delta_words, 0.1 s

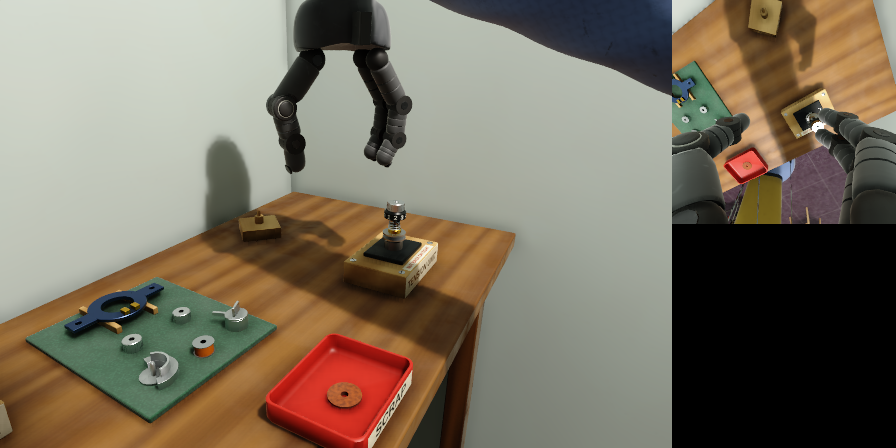R 5 123 554, -2 100 3, 89 0 45, 90, tips 0 -57 176, 15 55 178, -15 55 178. Base. Camera 289, 0 37 93, 100 -1 0

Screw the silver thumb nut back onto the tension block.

done
